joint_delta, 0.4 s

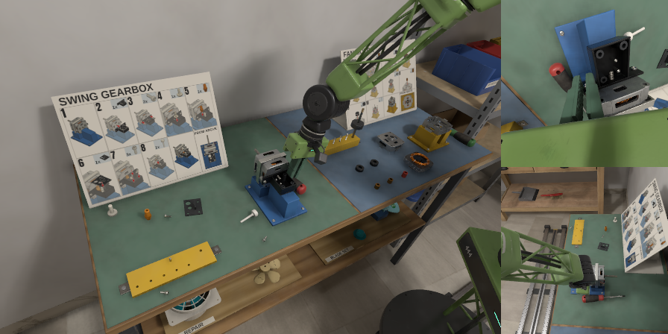R joints 13 28 120 26 25 16, 735 -108 79, 19 15 -97, 76 60 24, 8. Torso joints 562. Base. Camera 794 537 680, 7 -74 -67, -98 -16 8

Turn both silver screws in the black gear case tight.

R531498537826485164492 B500500500
